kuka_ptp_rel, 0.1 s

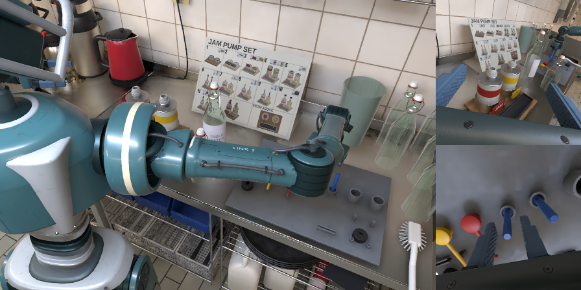R joints 110 97 -124 76 -89 75 13, 300 -660 81, 1 -1 -100, -55 -84 0, 33. L joints 67 66 -76 98 -12 45 -94, 498 167 274, 24 -97 -10, -97 -24 -1, 110. Torso joints 507. Base. Camera -400 -401 819, 73 6 -68, 7 -100 0

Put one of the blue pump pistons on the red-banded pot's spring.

R: PTP_REL {A1 -0.07, A2 -0.12, A3 -0.13, A4 -0.18, A5 0.17, A6 -0.11, A7 -0.07}
R: GRIP(0.2)
